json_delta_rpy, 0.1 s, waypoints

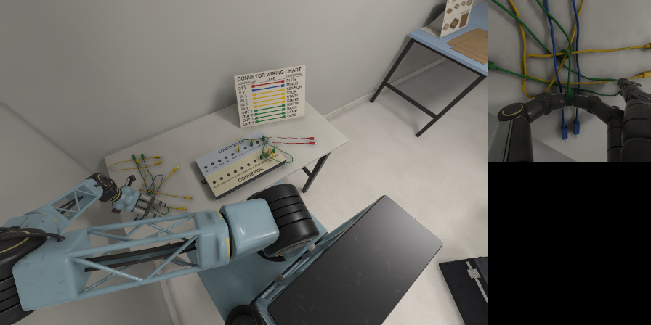R 566 333 20, -4 -24 -97, -82 -55 17, 7, tips 0 -17 158, 30 94 177, 0 13 160, -30 93 177. Base. Head -37 58. Camera -5 162 969, 43 -32 -85, -60 -80 0

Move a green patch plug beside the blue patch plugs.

{"arm": {"position": {"x": -0.2, "y": -0.8, "z": 0.9}, "rotation": {"roll": 0.0, "pitch": 0.1, "yaw": 0.8}, "grip": 0.00, "thumb": {"thumb_x": 0.0, "thumb_y": -1.0, "thumb_z": 0.0}, "index": {"index_x": 0.0, "index_y": 0.1, "index_z": 0.0}, "middle": {"middle_x": 0.0, "middle_y": -1.0, "middle_z": 0.0}, "ring": {"ring_x": 0.0, "ring_y": -0.4, "ring_z": 0.1}}, "base": {"forward": 0.1, "left": 0.0, "turn_left": 0.0}, "head": {"pan": 0.7, "tilt": 0.0}}
